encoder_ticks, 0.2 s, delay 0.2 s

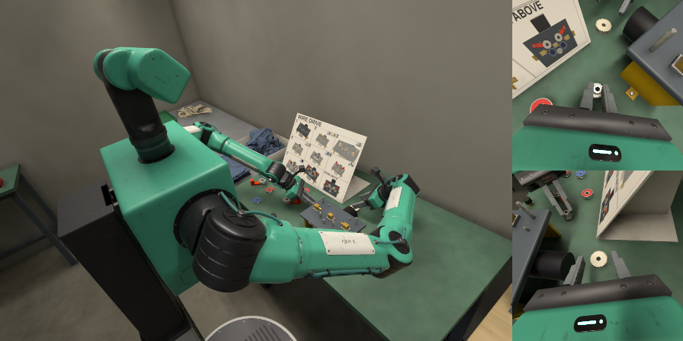R joints 55 13 -61 46 -77 73 -90, 694 -21 52, -18 73 -66, 97 24 1, 51. L joints 59 47 -97 103 -137 26 25, 576 130 30, 42 -53 -74, -78 -62 0, 15. Torso joints 778. Base. Camera -4 -575 851, 37 74 -56, 82 -54 -18
2677,2200,1353,2570,1172,2877,1024,51,2725,2587,939,3217,490,2342,2328,15,778,0,0,2048

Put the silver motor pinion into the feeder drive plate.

2677,2202,1353,2574,1172,2877,1027,51,2773,2604,928,3265,515,2374,2340,9,777,0,0,2048
